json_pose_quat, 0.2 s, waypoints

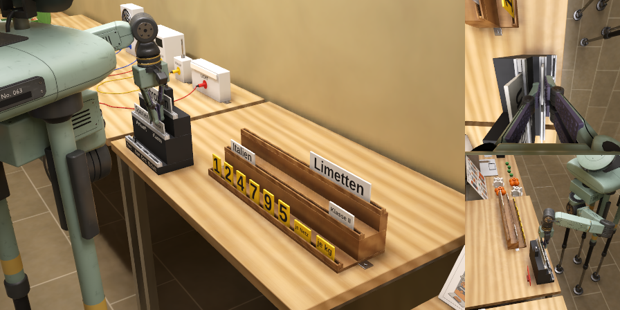R 609 122 956, 4 -2 -100, -92 40 -5, 8. Base. Camera -468 -918 1523, 73 53 -43, 57 -82 -4
{"arm": {"position": [0.609, 0.122, 0.956], "rotation": [0.011, -0.548, 0.836, -0.021], "gripper": 0.008}, "base": [0.000, 0.000, 0.000]}

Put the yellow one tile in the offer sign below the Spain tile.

{"arm": {"position": [0.589, 0.118, 1.014], "rotation": [0.014, -0.548, 0.836, -0.020], "gripper": 0.009}, "base": [-0.001, 0.000, 0.000]}
